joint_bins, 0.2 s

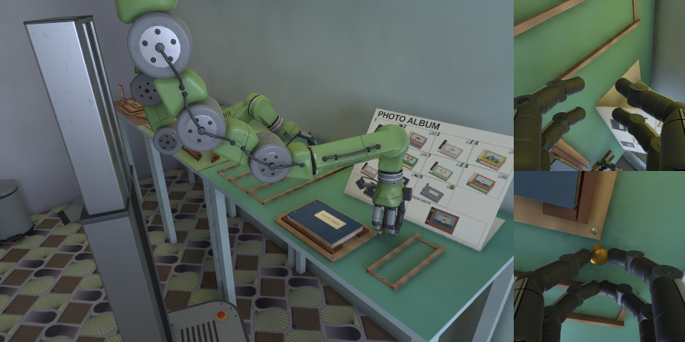R joints 6 18 24 54 138 113 102, 594 -272 33, 6 -8 -99, 82 57 0, 15, tips 19 -15 146, 18 16 146, -18 6 143, -18 -6 142. L joints -12 -17 15 113 157 82 -17, 524 107 110, 67 -14 -73, 74 -3 68, 30, tips 18 23 146, 18 -23 146, -18 -23 146, -18 23 147. Torso joints 799. Base. Camera 68 -895 611, 23 86 -46, 96 -28 -5

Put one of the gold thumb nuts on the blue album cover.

125 112 150 139 115 154 91 0 128 124 130 128 133 131 128 133 131 128 122 131 128 128 128 128 128 128 128 62 128 128 128 128 128 128 128 128 128 128 128 128 128 128 128 128
